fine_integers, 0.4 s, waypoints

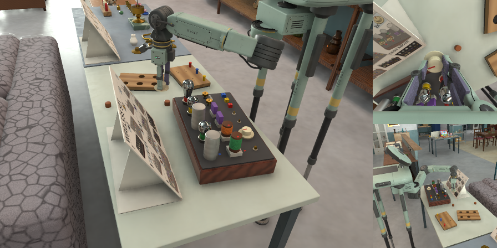R 686 35 166, 1 -1 -100, -58 -82 0, 32. Base. Camera 960 1015 727, -29 -75 -60, -94 34 3
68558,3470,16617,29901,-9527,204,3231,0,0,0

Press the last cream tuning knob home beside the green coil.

61400,15398,22496,26880,-16333,54,2140,0,18,-2
